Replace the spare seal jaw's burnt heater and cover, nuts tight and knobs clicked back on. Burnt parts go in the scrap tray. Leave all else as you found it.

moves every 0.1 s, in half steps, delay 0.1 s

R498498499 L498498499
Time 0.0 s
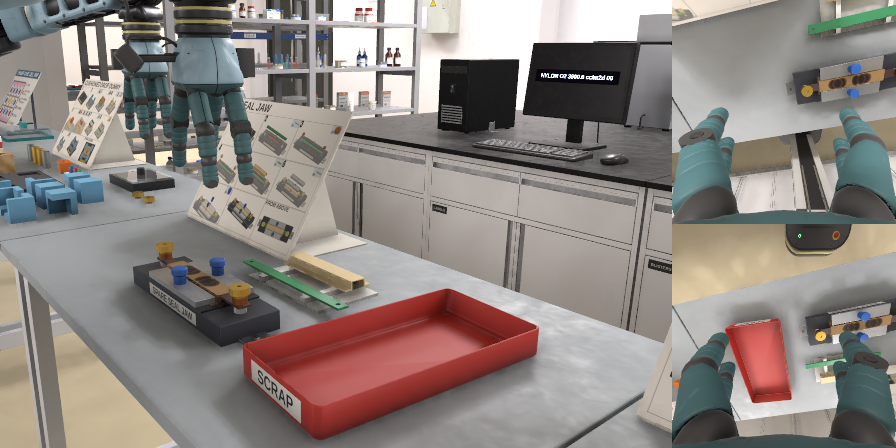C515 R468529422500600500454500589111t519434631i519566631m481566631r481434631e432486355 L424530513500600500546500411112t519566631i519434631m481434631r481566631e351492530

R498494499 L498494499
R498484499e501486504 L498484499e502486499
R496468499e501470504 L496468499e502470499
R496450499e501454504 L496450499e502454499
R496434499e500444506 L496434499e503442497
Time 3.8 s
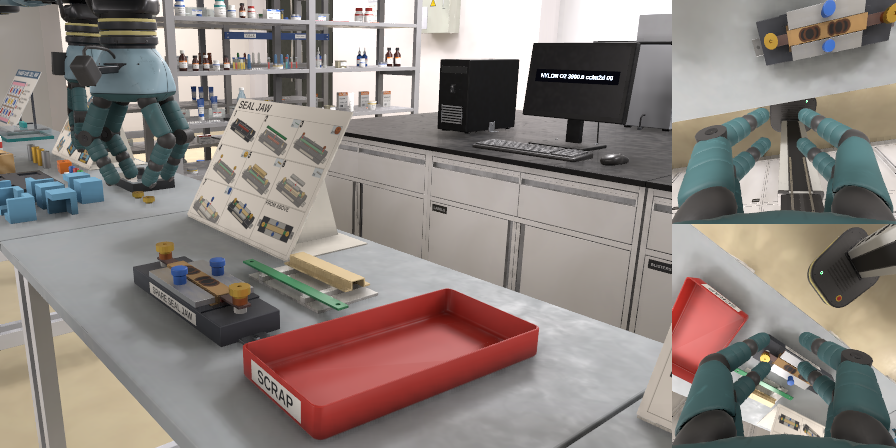C515 R447533425500600500402500521027t519479630i519522630m481522630r481478630e434468350 L412533480495600498546501411027t519521630i519479630m481479630r481521630e356475530

R460552500500448500500 L470572428
R458554500500448500500 L472572429497500503500
R459558498500446500500 L471570431
R454564499500446500500 L471570431497500503500
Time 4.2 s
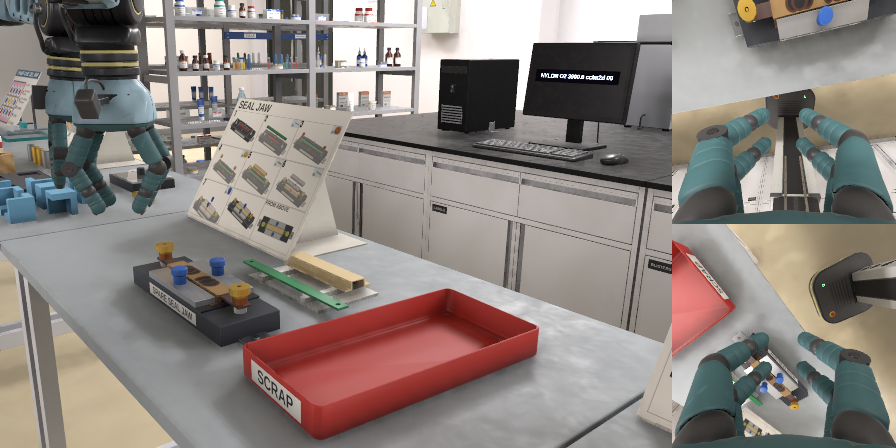C515 R441542425500600500401500490030t519476631i519523631m481523631r481477631e434472350 L408545468492600497546501411031t519524631i519477631m481477631r481523631e361480525

R451574498502446501500i500501500m500501500r500499500 L472568433
R444582498502450501500e506528514 L473562437
R446582498502460501500 L477552445
R451574498500472500500 L482542457
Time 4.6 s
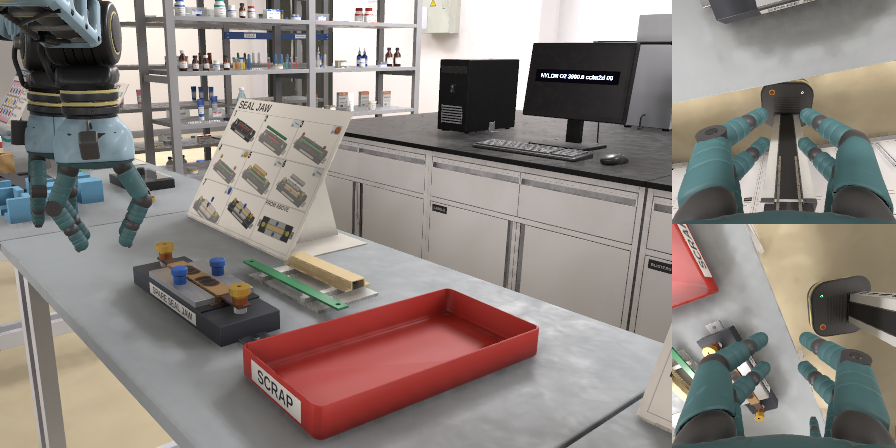C515 R434554425500600500407500463032t519476631i519524631m481524631r481476631e435476352 L404556458490599496546501411032t519524631i519476631m481476631r481524631e365485520

R465552500500484500500 L487528473
R479530500
hold
L496500499
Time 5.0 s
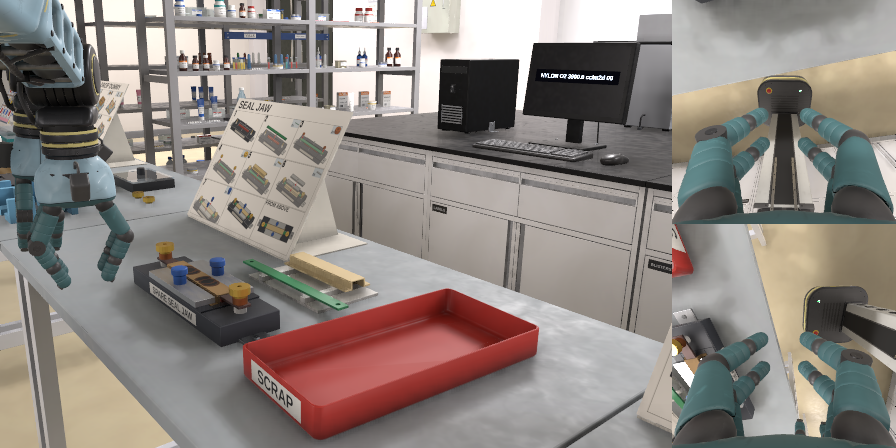C515 R429562425500600500411500454032t519476631i519524631m481524631r481476631e435479354 L402560454490599496546500411032t519524631i519476631m481476631r481524631e366487518

hold
hold
hold
hold
R496498499 L496498501
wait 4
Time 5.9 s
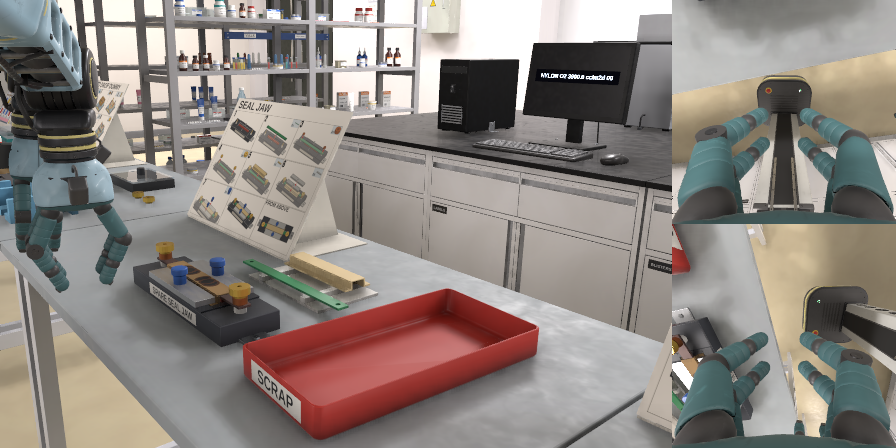C515 R428562424500600500411500454032t519476631i519524631m481524631r481476631e435479354 L402560454491599495546500411032t519524631i519476631m481476631r481524631e366487518

B502499501
B509495505
B520491511
B531486518
B540482523
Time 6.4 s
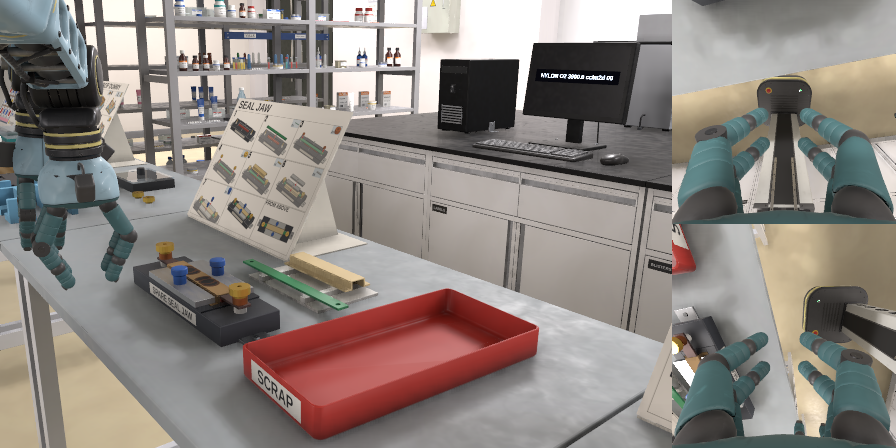C515 R431561426501600500412501453032t519476631i519524631m481524631r481476631e440479355 L404560455491600495547500412032t519524631i519476631m481476631r481524631e369487519

R506502502 B546478526
B551477529
B553476530
B553476530
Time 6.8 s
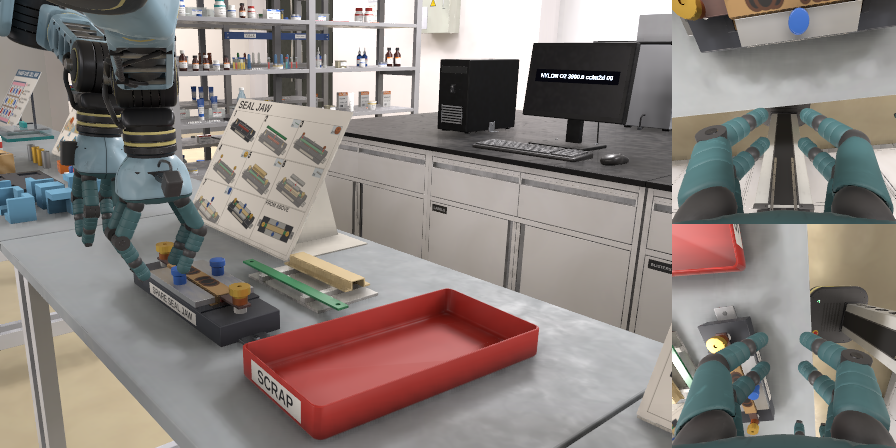C515 R451562435500600500415500447032t519476631i519524631m481524631r481476631e464479365 L423560462491599494553500415032t519524631i519476631m481476631r481524631e381487523

B550477529
B545479526
B538482522
B529487517
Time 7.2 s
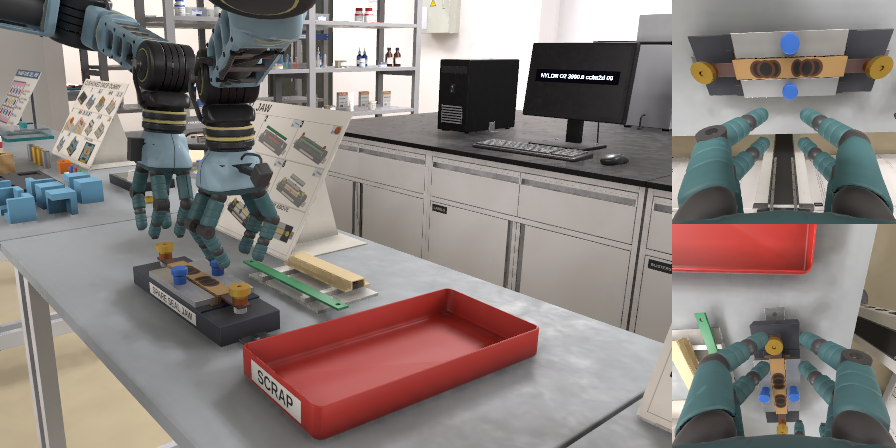C515 R474562448500600500421500439032t519476631i519524631m481524631r481476631e495479380 L443560472491599494561500421032t519524631i519476631m481476631r481524631e397487530

B519492511
B509496504
hold
hold
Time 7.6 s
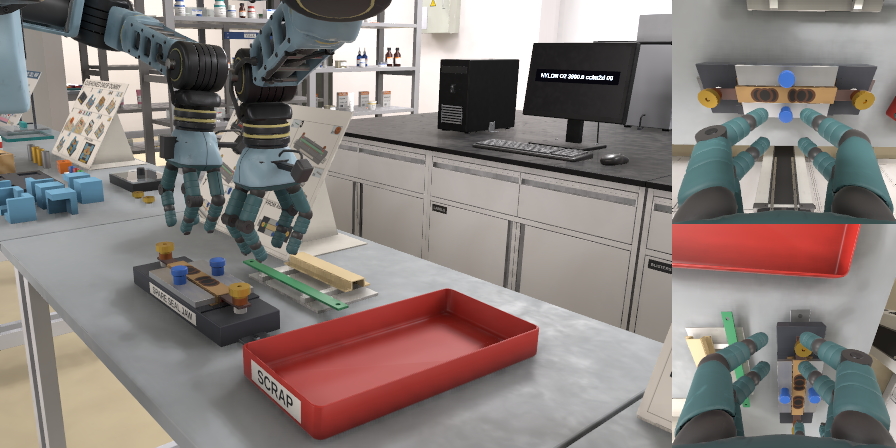C515 R480562452500600500422500437032t519476631i519524631m481524631r481476631e501479384 L449560475492599493563500422032t519524631i519476631m481476631r481524631e400487532

hold
hold
hold
hold
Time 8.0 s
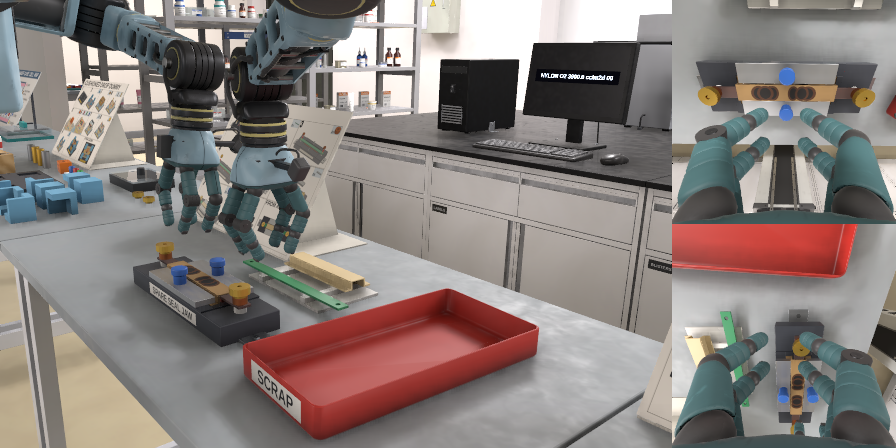C515 R480562452500600500422500437032t519476631i519524631m481524631r481476631e501479384 L448560475492599494563500422032t519524631i519476631m481476631r481524631e400487531

hold
hold
E507505
E524516
